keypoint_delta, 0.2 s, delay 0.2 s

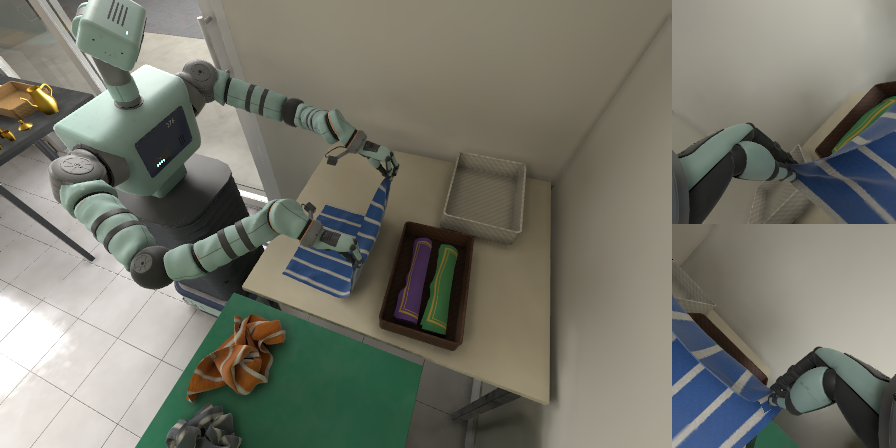R 5 642 379, 40 90 -16, 83 -43 -35, 0, tips 13 32 105, 18 43 106, 3 41 105. L 106 614 630, 39 91 -16, -84 42 34, 0, tips 10 -35 106, 19 -43 106, 4 -43 105. Base. Camera 838, -5 79 61, 100 7 0

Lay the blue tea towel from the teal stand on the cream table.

R509510496499500501499500501t506540475i496472484m501487491 L509510496499500502499500502t506472489i497516493m500507497 B500500500
